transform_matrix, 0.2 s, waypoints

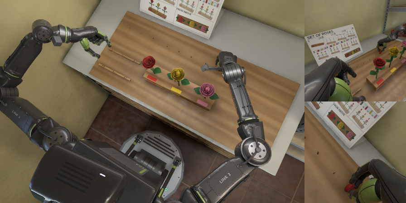R 656 -117 46, -2 7 -100, 94 34 1, 9, tips 15 33 124, 23 58 125, 7 54 125, -10 40 61, -21 40 55. L 418 316 269, -11 -52 -85, -95 30 -7, 31, tips 15 -15 125, 15 -79 126, 6 -44 74, -10 -40 66, -22 -39 59. Base. Camera 231 -142 1017, 12 22 -97, 49 -86 -14
right matrix: -0.339 0.941 -0.018 0.656 0.938 0.340 0.069 -0.117 0.072 0.006 -0.997 0.046; gripper: 0.009; thumb: 0.015 0.033 0.124; index: 0.023 0.058 0.125; middle: 0.007 0.054 0.125; ring: -0.010 0.040 0.061; little: -0.021 0.040 0.055
left matrix: -0.288 -0.952 -0.106 0.418 -0.798 0.300 -0.522 0.316 0.529 -0.066 -0.846 0.269; gripper: 0.031; thumb: 0.015 -0.015 0.125; index: 0.015 -0.079 0.126; middle: 0.006 -0.044 0.074; ring: -0.010 -0.040 0.066; little: -0.022 -0.039 0.059
base: 0.000 0.000 0.000

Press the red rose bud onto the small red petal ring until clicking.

right matrix: -0.339 0.941 -0.019 0.656 0.938 0.340 0.070 -0.117 0.072 0.006 -0.997 0.047; gripper: 0.000; thumb: 0.016 0.040 0.122; index: 0.023 0.053 0.124; middle: 0.006 0.050 0.123; ring: -0.010 0.040 0.059; little: -0.021 0.041 0.054
left matrix: -0.288 -0.952 -0.106 0.418 -0.799 0.300 -0.521 0.315 0.528 -0.065 -0.847 0.268
